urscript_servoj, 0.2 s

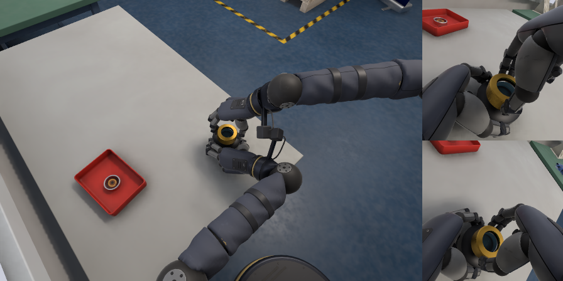R joints 99 32 -105 89 82 -47 27, 624 -70 912, 0 0 -100, 81 58 0, 53, tips 15 14 124, 24 82 126, 6 81 125, -10 40 64, -21 39 58. L joints 69 5 -90 91 7 -97 162, 615 -64 872, 70 -41 -59, -50 -87 0, 78, tips 15 -1 124, 24 -95 125, 6 -94 125, -10 -43 56, -22 -42 51. Torso joints 611. Camera 376 189 1458, 40 -32 -86, -59 -81 3
servoj([1.7365, 0.5567, -1.8247, 1.5513, 1.4339, -0.8144, 0.4767]) # right
rq_move(115) # right
set_thumb([0.015, 0.014, 0.124]) # right
set_index([0.024, 0.082, 0.126]) # right
set_middle([0.006, 0.081, 0.125]) # right
set_ring([-0.010, 0.040, 0.064]) # right
set_little([-0.021, 0.039, 0.058]) # right
servoj([1.1970, 0.0949, -1.5689, 1.5855, 0.1265, -1.6886, 2.8258]) # left
rq_move(48) # left
set_thumb([0.015, -0.001, 0.124]) # left
set_index([0.024, -0.095, 0.125]) # left
set_middle([0.006, -0.094, 0.125]) # left
set_ring([-0.010, -0.043, 0.056]) # left
set_little([-0.022, -0.042, 0.051]) # left
set_torso([0.611])

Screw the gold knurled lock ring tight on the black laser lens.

servoj([1.7467, 0.5174, -1.8307, 1.6098, 1.1933, -0.9649, 0.9654]) # right
rq_move(157) # right
set_thumb([0.017, 0.039, 0.119]) # right
set_index([0.023, 0.069, 0.124]) # right
set_middle([0.006, 0.068, 0.122]) # right
set_ring([-0.010, 0.040, 0.061]) # right
set_little([-0.020, 0.039, 0.055]) # right
servoj([1.1959, 0.0927, -1.5722, 1.5804, 0.1248, -1.6879, 2.8256]) # left
rq_move(88) # left
set_thumb([0.016, -0.047, 0.117]) # left
set_index([0.022, -0.069, 0.124]) # left
set_middle([0.005, -0.072, 0.122]) # left
set_ring([-0.011, -0.042, 0.056]) # left
set_little([-0.021, -0.041, 0.051]) # left
